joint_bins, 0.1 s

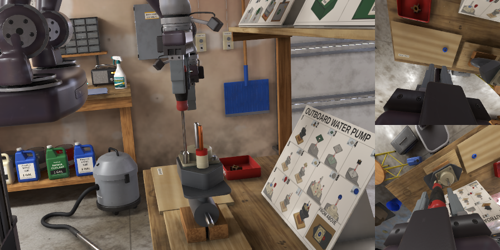R joints -10 11 18 115 0 36 -151, 378 -132 391, -1 -1 -100, 32 95 -1, 48. L joints -1 9 63 72 0 35 1, 437 185 284, 1 0 -100, 0 -100 0, 19. Torso joints 993. Base. Camera 267 -1110 533, 12 97 -23, 99 -14 -7

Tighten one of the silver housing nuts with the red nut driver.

128 128 128 127 128 129 120 22 128 128 128 128 128 128 128 51 128 128 128 128
